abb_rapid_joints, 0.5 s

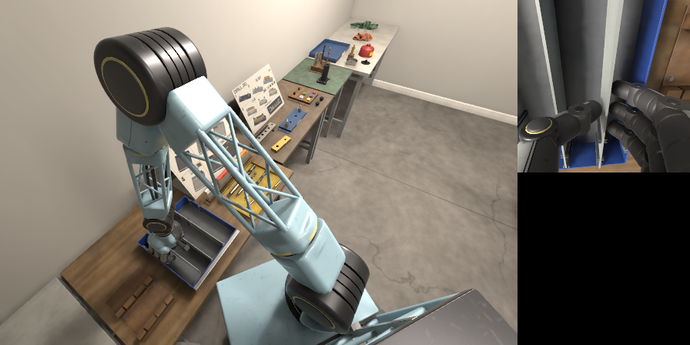R joints -33 42 13 127 -31 4 -53, 429 395 71, 4 18 -98, -59 80 12, 8, tips 0 -14 173, 30 17 178, 0 17 178, -30 17 178. Torso joints 596. Camera 11 177 942, 59 -23 -78, -36 -93 0
MoveAbsJ [-32.9,41.7,12.6,127.1,-31.1,3.9,-53.4], vmax, fine, tool0;
g_MoveTo 8.1;
Set_thumb [0.0,-14.5,173.3];
Set_index [30.3,17.1,178.1];
Set_middle [0.0,16.9,178.0];
Set_ring [-30.3,16.9,178.3];
Set_torso [596.2];

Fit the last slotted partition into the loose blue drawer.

MoveAbsJ [-32.0,41.9,13.2,126.9,-31.2,4.0,-53.8], vmax, fine, tool0;
g_MoveTo 13.6;
Set_thumb [0.0,-19.4,175.7];
Set_index [30.3,17.4,178.1];
Set_middle [0.0,16.6,177.9];
Set_ring [-30.3,16.6,178.5];
